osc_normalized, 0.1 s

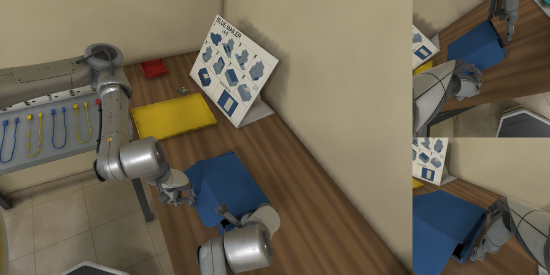R 645 -162 83, -3 42 -91, 100 8 1, 74, tips 9 -8 134, 16 118 132, 7 47 80, -11 44 71. L 470 -35 106, -36 -5 -93, -92 -13 36, 0, tips 27 -85 102, 28 -114 133, 6 -44 70, -10 -41 64. Base. Camera 372 -407 795, 34 59 -74, 86 -50 -1

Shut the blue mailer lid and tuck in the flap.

[0.000, 0.000, 0.000, 0.000, 0.000, 0.000, -0.40, 0.000, 0.000, 0.000, 0.008, -0.013, 0.003, 0.000, 0.000, 0.000, 0.000, 0.000, 0.000, 0.050, 0.007, 0.009, -0.003, -0.018, 0.002, 1.00, 0.000, 0.000, 0.000, 0.006, -0.007, -0.001, 0.000, 0.000, 0.000, 0.000, 0.000, 0.000, 0.000, 0.000, 0.000]
